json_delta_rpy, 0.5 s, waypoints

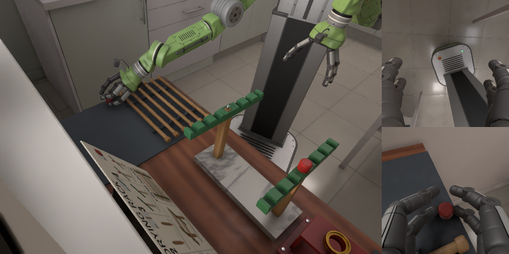R 615 -507 36, 62 -53 -57, -65 -76 0, 13, tips 18 -15 146, 18 14 146, -18 19 146, -18 -18 147. L 301 95 214, 6 -12 -99, -30 -95 10, 126, tips 18 74 147, 18 -74 147, -18 -74 147, -18 74 147. Base. Camera 1111 96 652, -62 -31 -72, -50 87 5

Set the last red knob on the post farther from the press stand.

{"right": {"position": {"x": 0.0, "y": 0.0, "z": 0.1}, "grip": 0.13, "thumb": {"thumb_x": 0.0, "thumb_y": -1.0, "thumb_z": 1.0}, "index": {"index_x": 0.0, "index_y": 1.7, "index_z": 1.1}, "middle": {"middle_x": 0.0, "middle_y": -5.0, "middle_z": 0.2}, "ring": {"ring_x": 0.0, "ring_y": 3.5, "ring_z": -0.2}}, "left": {"position": {"x": 0.4, "y": 0.4, "z": -0.1}, "rotation": {"roll": 0.0, "pitch": -0.1, "yaw": 0.0}}, "base": {"forward": 0.1, "left": 0.2, "turn_left": 0.0}}
